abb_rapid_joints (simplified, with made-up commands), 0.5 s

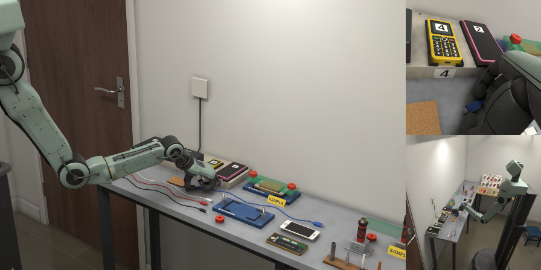R joints 43 18 82 7 -62 9, 581 -395 798, 16 13 -98, 65 -76 1, 17, tips 22 31 129, 23 82 130, 7 52 90, -14 48 80. Torso joints 653. Base. Camera -976 -1083 1728, 85 37 -38, 40 -92 0
MoveAbsJ [43.1,18.2,82.2,6.7,-61.9,9.2], v10, fine, tool0;
g_MoveTo 17.4;
Set_thumb [22.4,30.5,128.6];
Set_index [23.1,81.9,130.2];
Set_middle [7.5,52.1,90.0];
Set_ring [-13.5,48.4,80.2];
Set_torso [653.0];
Set_base [0.0,0.0,0.0];

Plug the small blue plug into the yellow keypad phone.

MoveAbsJ [43.1,18.2,81.5,6.8,-61.3,9.1], v10, fine, tool0;
g_MoveTo 11.2;
Set_thumb [21.5,35.7,128.2];
Set_index [23.1,76.8,130.2];
Set_middle [7.5,52.1,90.1];
Set_ring [-13.5,48.5,80.2];
Set_base [0.1,0.0,0.0];
